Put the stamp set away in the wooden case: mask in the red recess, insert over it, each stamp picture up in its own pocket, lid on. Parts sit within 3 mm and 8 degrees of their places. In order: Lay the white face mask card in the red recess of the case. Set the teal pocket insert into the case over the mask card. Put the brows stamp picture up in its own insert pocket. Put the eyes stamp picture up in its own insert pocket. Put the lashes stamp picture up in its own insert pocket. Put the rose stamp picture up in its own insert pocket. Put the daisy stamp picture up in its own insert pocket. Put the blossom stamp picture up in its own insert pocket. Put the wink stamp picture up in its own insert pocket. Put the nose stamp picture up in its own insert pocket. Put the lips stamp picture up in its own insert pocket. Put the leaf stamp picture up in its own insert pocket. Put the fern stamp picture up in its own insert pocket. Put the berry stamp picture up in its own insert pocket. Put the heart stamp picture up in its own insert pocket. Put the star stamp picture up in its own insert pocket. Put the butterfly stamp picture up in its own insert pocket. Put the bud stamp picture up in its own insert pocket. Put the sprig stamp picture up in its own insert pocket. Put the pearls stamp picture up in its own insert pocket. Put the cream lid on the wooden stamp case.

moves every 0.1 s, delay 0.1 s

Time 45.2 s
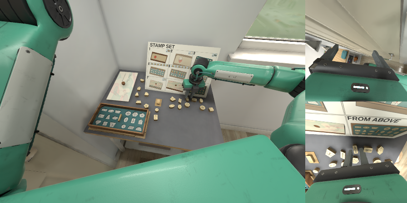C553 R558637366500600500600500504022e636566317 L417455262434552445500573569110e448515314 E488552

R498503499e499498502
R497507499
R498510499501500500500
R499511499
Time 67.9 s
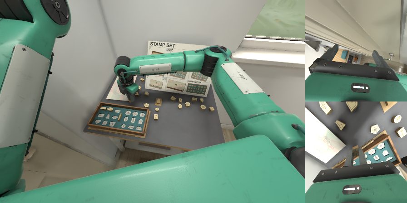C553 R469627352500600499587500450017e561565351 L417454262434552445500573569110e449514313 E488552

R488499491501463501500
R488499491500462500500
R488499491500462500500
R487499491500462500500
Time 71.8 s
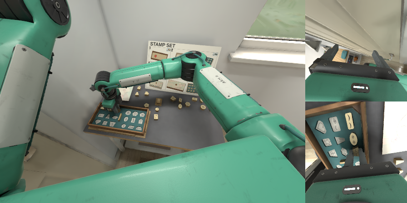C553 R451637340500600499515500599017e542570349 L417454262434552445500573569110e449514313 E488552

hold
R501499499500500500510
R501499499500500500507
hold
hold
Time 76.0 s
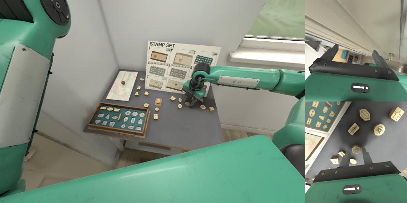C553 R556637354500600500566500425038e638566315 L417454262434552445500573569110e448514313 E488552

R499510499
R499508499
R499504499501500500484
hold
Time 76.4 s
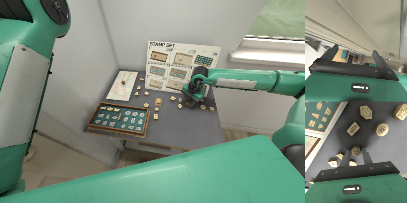C553 R555641354500600500566500425037e638567315 L417453262434552445500573569110e448514313 E488552

hold
hold
R500498499
R500494499500500500494
R499487499
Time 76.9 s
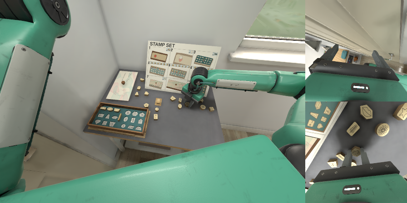C553 R556640354500600500566500425027e638567315 L417453262434552445500573569110e448514313 E488552

R496476498500502499500
R491469497500506499500
R478473495500515500500
R465483492500524500500
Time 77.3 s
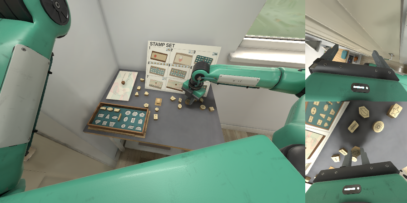C553 R553630353500600500561500421027e636564317 L417453262434552445500573569110e448514314 E488552

R454492490500531500500e468501532
R447497488500536500500e461502536
R444499487500539500500e456505536
R445499486500539500500e454506533
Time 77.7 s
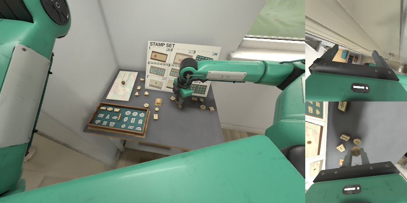C553 R533627349501600500518500402027e620565332 L417453262434552445500573569110e448514313 E488552

R445499486500538501500e451505530
R445499487500538501500
R444499487500539500500
R445499487500539500500
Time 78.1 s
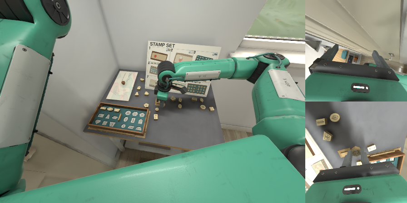C553 R509628344500600500462500408027e599568344 L417454262434552445500573569110e448514313 E488552

R444499486500540500500
R446499487500539500500
R452500489500534500500
R460503490500528500500
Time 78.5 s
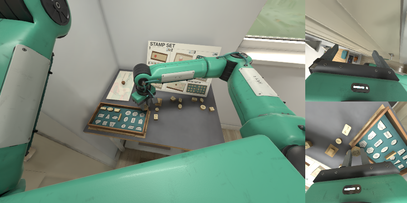C553 R486628339501600500418500443027e576571350 L417454262434552445500573569110e449514313 E488552

R474507493500519500500e472506502
R487509496501510501500e488503501
R495507498501504501500e496503500
R499504499
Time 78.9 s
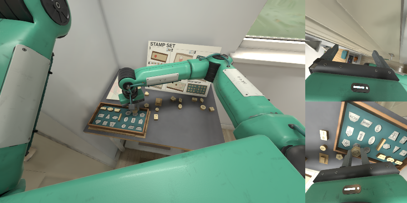C553 R476631336500600500406500465027e568573350 L417453262434552446500572569110e449513313 E488552

hold
hold
hold
hold
hold
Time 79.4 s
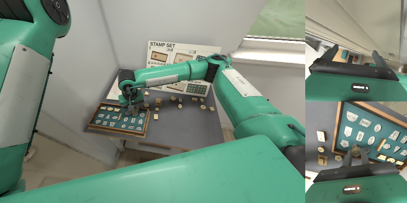C553 R476632336500600500406500465027e568573350 L417454262434552445500573569110e449514313 E488552

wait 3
R501501499
R501503498
R501506498
R500508499
R500509499
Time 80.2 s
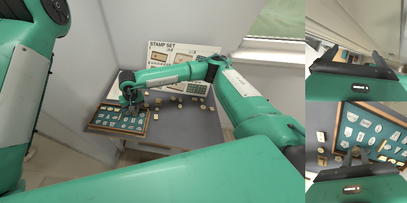C553 R477634336500600500406500465027e568575350 L417454262434552445500573569110e449514313 E488552

R500508499
R500506499
R500503499
R500501499
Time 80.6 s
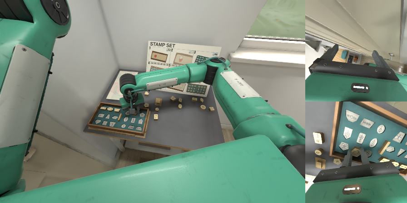C553 R477637336500600500406500465027e568576350 L417454262434552445500573569110e449514313 E488552

hold
hold
R500500499500500500510
R500500499500500500507
hold
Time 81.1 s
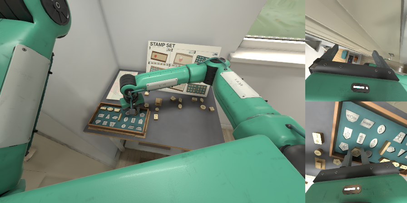C553 R477637336500600500406500465035e568576350 L417454262434552445500573569110e449514313 E488552

hold
R500495499
R500488499
R500483499
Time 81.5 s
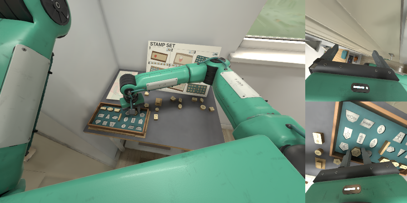C553 R477635336500600500406500465034e568575350 L417454262434552445500573569110e449514313 E488552

R500482499
R502486500500499500506
R505492500500498500500
R515497501500493500500
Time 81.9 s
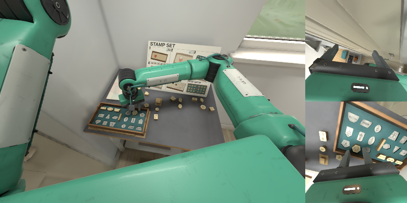C553 R478630336500600500407500462040e569573350 L417454262434552445500573569110e449514313 E488552

R530499503500486500500
R545500505500479500500
R555500506500474500500
R560499506500472500500
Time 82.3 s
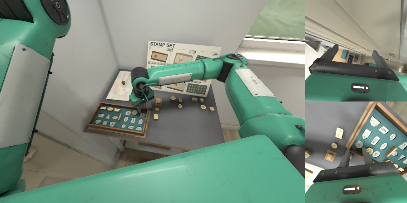C553 R495630338500600500421500438040e587571347 L417454262434552445500573569110e449514313 E488552

R561499506500472500500
R561500506500471499500e561489475
R560500506500471499500
R561499506500471499500
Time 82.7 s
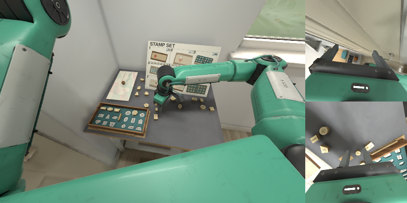C553 R521630341500600500454500411040e613567337 L417454262434552445500573569110e448514313 E488552

R561499506500471500500
R561499506500471500500
R560499506500471499500
R560500507500471499500
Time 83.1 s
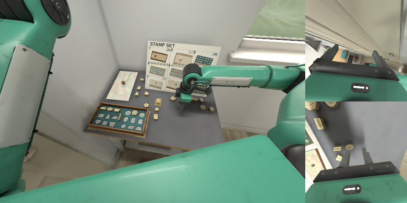C553 R548630344500600500495500400040e636565318 L417454262434552445500573569110e448514314 E488552

R560502507500471499500
R555506506500473500500
R549510505501476500500
R536511503501483499500
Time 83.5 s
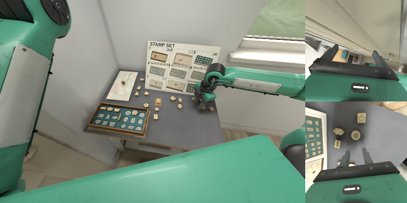C553 R572633347499600500534500406040e649564298 L417454262434552445500573569110e448514314 E488552

R521508501500490499500
R508503500500495499500
hold
R499499499
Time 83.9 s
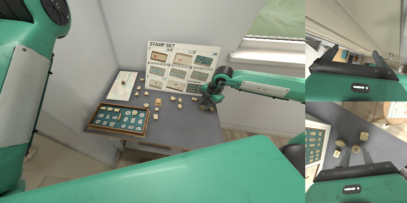C553 R578636348500600500543500410040e652564294 L417454263434552445500573569110e448514314 E488552

hold
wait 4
R500499499
hold
R499501499
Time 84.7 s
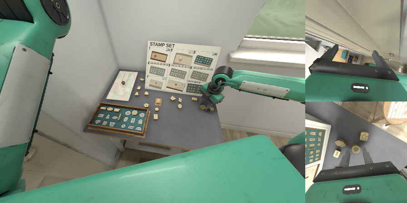C553 R578636348500600500543500410040e651564294 L417454262434552445500573569110e448514314 E488552

R499504499
R499508499500499501500
R499511499
R500510499
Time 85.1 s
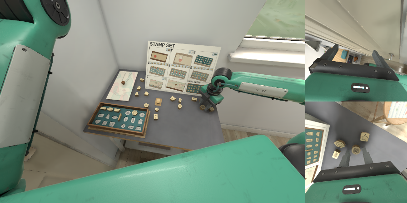C553 R577639348500600500544500410040e651564295 L417454262434552445500573569110e448514314 E488552

R499506499
R499502499500500500484
hold
hold
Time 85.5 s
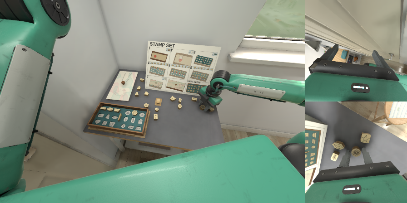C553 R577641348499600500544500410029e651565295 L417454262434552445500573569110e448514314 E488552

hold
R500497499
R500492499500500499494
R497483499500501499500e499495503
R492472499500503500500e499491504
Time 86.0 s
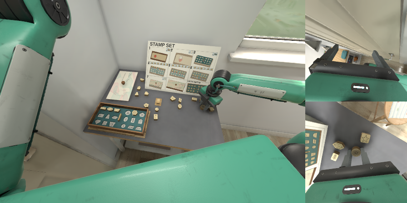C553 R577639348500600500544500410028e651564295 L417454262434552445500573569110e448514314 E488552

R482469498500507500500e495493511
R465476496500514500500
R450486495500520500500
R439494494500524500500
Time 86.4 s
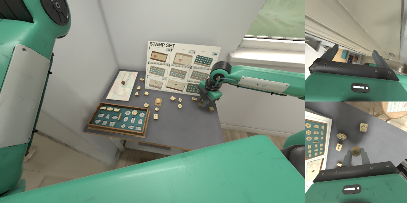C553 R567628347500600500529500404028e646562305 L417453262434552446500572569110e448514314 E488552

R435499493500526500500
R434499493500527500500e455506552
R433499493500527501500e448504550
R433499493500527501500e444504546
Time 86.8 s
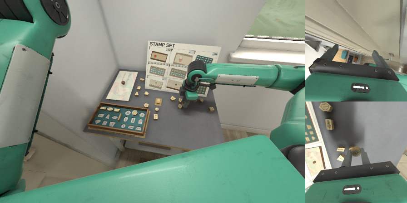C553 R539628345501600500491500400028e626564327 L417453262434552445500573569110e448514313 E488552

R433499493500528501500e442507541
R433499493500528500500e438507537
R434499493500527500500e434505532
R435498493501527500500e435507525
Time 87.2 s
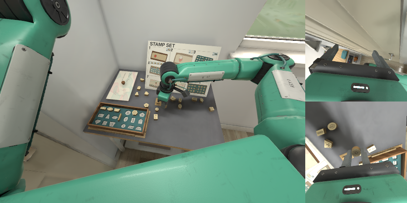C553 R511628342501600499453500412028e600566344 L417453262434552445500573569110e448514313 E488552

R433499493501528500500e434509520
R433499493500528501500e433506515
R437501493500526501500
R443501494500523500500
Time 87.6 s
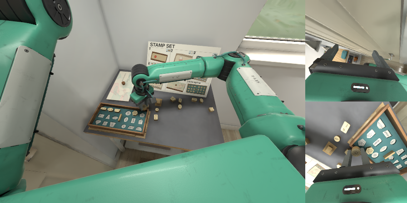C553 R483628340500600500421500438028e571570351 L417454262434552445500573569110e449514313 E488552

R456504495500518500500
R474508497501511501500
R489508499501506501500
R497506499
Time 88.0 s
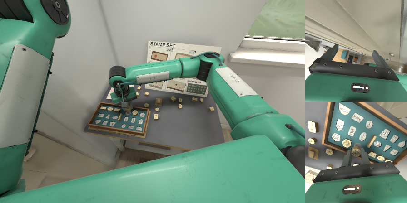C553 R467630338500600500410500457028e558572351 L417454262434552446500572569110e449514313 E488552

R500504499
hold
hold
hold
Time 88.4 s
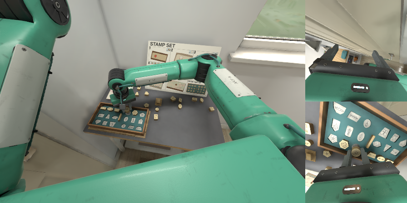C553 R466632338500600500409500458028e558573351 L417454262434552445500573569110e449514313 E488552

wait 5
R500501499
R501503499
R501505499
R500507499
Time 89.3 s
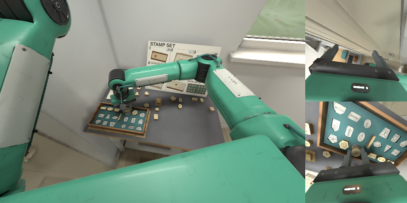C553 R466633338500600500409500458028e558573350 L417454262434552445500573569110e449514313 E488552

R500508499
R500507499
R500505499
R500504499
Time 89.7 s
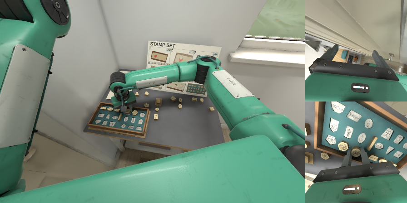C553 R466637338500600500409500459028e558575350 L417454262434552445500573569110e449514313 E488552

hold
hold
hold
R500500499500500500510
R500500499500500500507
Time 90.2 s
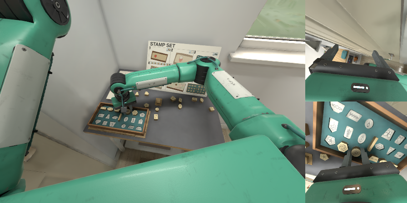C553 R466637338500600500409500458036e558576350 L417454262434552445500573569110e449514313 E488552

hold
hold
R501495499
R501488499
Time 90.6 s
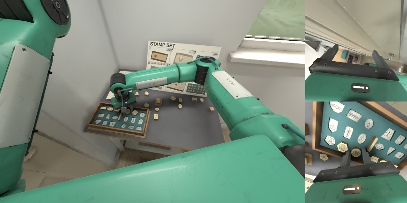C553 R466637338500600500409500458035e558575350 L417454262434552445500573569110e449514313 E488552

R500482499
R500481499
R501485500500500500503
R504493502
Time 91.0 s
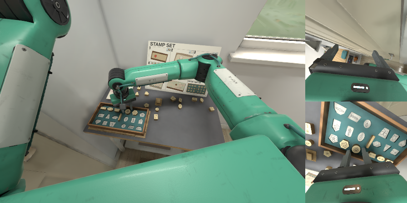C553 R466630338500600500409500458038e558572351 L417454262434552445500573569110e449514313 E488552

R511498505
R522499511500499500500
R533499517500498500500
R542500521500498500500
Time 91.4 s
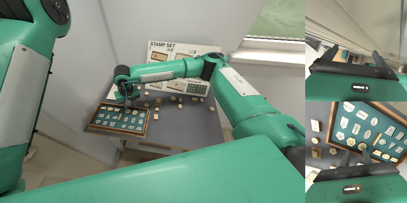C553 R475630343500600500410500457038e568571351 L417454262434552445500573569110e449514313 E488552

R543501521
R538502519500499500500
R527506513
R515510507500499500500
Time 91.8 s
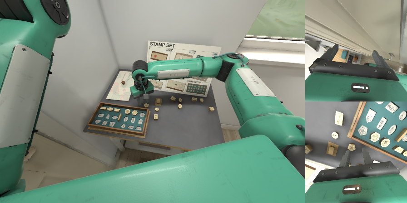C553 R491631351499600500410499456038e584571348 L417454262434552445500573569110e448514313 E488552

R506511503
R501508501
R500504499
hold
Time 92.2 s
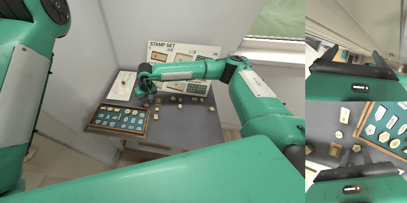C553 R493635352499600500411499455038e585573348 L417454262434552445500573569110e449514313 E488552

hold
R499499499
hold
hold
R500503499501500499500
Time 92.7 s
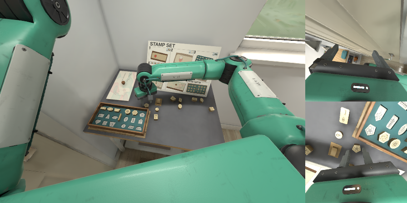C553 R492635352500600500411499455038e585573348 L417454262434552445500573569110e449514313 E488552

R499508499
R499511498e498504500
R499512499e498503500
R500509499
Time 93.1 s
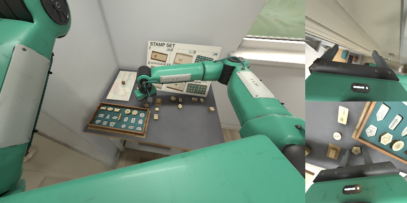C553 R492640352500600500411500455038e584575348 L417454262434552445500573569110e449514313 E488552

R500505499500500500485
hold
hold
hold
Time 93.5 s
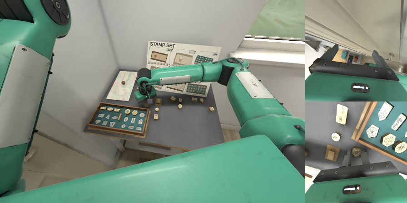C553 R492641352500600500411500455028e584575348 L417454262434552445500573569110e449514313 E488552

R500498499500499500500
R500494499500497500494
R500487498500494500500
R499476496500485500500
R498468495500475500500
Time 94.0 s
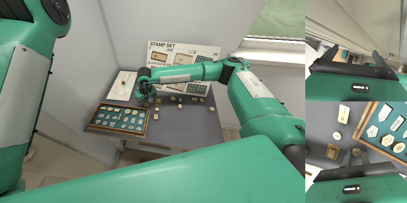C553 R492638352500600500414500449028e584572348 L417454262434552445500573569110e449514313 E488552

R497472493500468500500
R497483492500463500500
R498492492501461500500
R498497492500461500500
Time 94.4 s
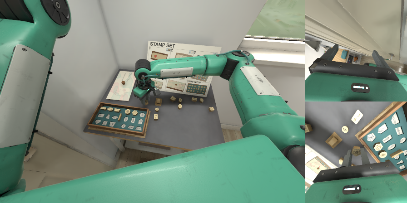C553 R491628349500600500449500414028e584567349 L417454262434552445500573569110e449514313 E488552

R498499492500461500500
R497499492500461500500
R497499492500461501500
R498499492500461501500e499495501
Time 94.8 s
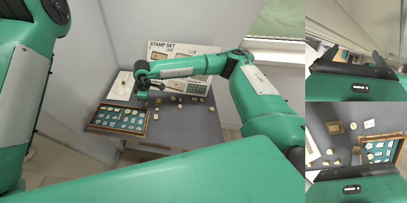C553 R490628346500600500505500400028e583567349 L417454262434552445500573569110e449514313 E488552

R498499492500461500500
R497499492500461500500
R497499492500461500500
R498500491500461500500
